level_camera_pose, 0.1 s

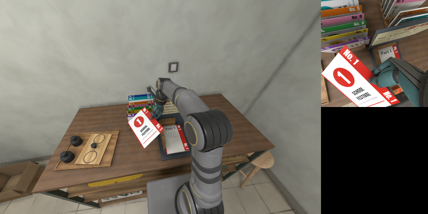R -49 467 421, -61 66 -44, 53 75 39, 0, tips 13 37 104, 18 44 105, 4 45 105. Base. Camera 695, 0 67 74, 100 0 0
R488617355439566456553575539000t500500500i500500500m500500500 B500500500

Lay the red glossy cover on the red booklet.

R496624350421548463543588520000t506535476i498476485m500485491
